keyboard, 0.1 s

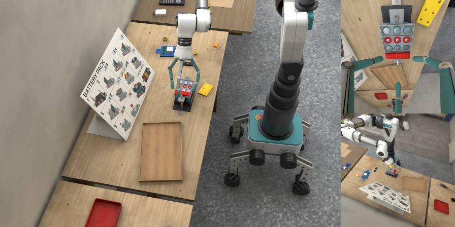R -26 1262 1107, -10 88 -47, 73 -25 -63, 92, tips 0 -53 199, 45 26 200, -45 26 200. Base. Camera 2176, -5 79 61, 100 6 0

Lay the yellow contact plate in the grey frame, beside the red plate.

> d8 r1 w8 i2 e9 l2 x10 thumb 0 5 0 index -8 -4 0 middle 7 -4 0
